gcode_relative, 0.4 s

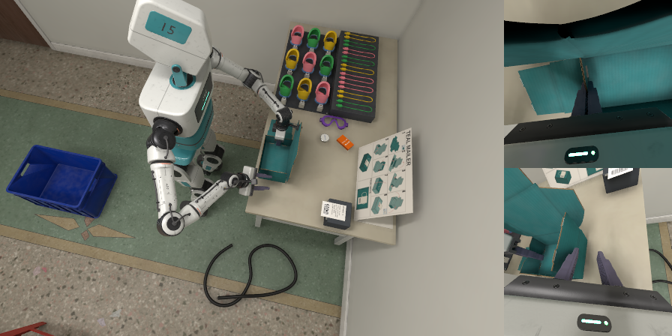R 473 -165 873, 60 39 -70, 3 -88 -47, 46. L 480 109 795, 1 -1 -100, 4 -100 1, 3. Base. Camera 491 -687 2159, -8 41 -91, 97 24 2

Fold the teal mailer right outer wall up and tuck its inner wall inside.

T1 G91 G1 X6.7 Y17.3 Z-2.8 A1.5 B17.2 C9.9 S67.6
T2 G91 G1 X0.0 Y0.0 Z0.0 A0.0 B0.0 C0.0 S0.0
